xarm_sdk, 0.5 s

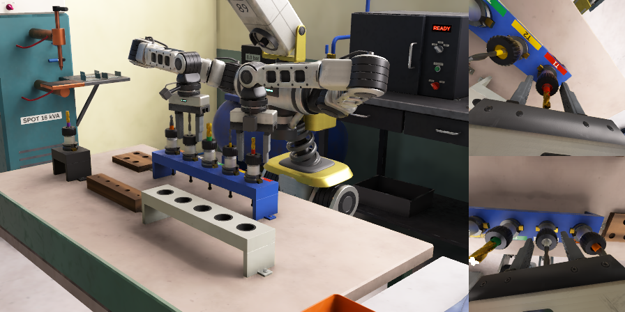R 320 -89 155, 0 0 -100, 33 -94 0, 54. L 307 175 149, 0 0 -100, -55 83 0, 54. Base. Camera 1236 1234 561, -61 -74 -28, -77 63 0
right.set_servo_cartesian([319.8, -88.9, 155.2, -180.0, -0.2, 19.5])
right.set_gripper_position(421)
left.set_servo_cartesian([306.6, 174.6, 149.5, 179.9, -0.2, -146.5])
left.set_gripper_position(420)
base.move(0.0, 0.0, 0.0)

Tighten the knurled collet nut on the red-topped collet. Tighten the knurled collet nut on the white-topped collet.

right.set_servo_cartesian([319.3, -88.7, 155.4, -180.0, -0.3, 49.8])
right.set_gripper_position(0)
left.set_servo_cartesian([306.3, 174.9, 149.6, 179.9, -0.2, -116.6])
left.set_gripper_position(47)
base.move(0.0, -0.1, 0.0)
